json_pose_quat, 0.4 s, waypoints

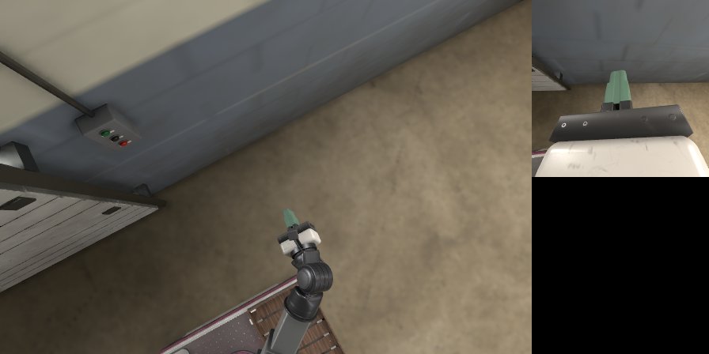R 444 590 1195, 13 90 -42, 95 1 31, 0. Camera 369 610 2248, 6 10 -99, 88 -47 1
{"arm": {"position": [0.444, 0.590, 1.195], "rotation": [0.276, -0.529, -0.655, -0.463], "gripper": 0.000}}

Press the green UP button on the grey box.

{"arm": {"position": [0.317, 0.673, 1.233], "rotation": [0.242, -0.418, -0.700, -0.526]}}
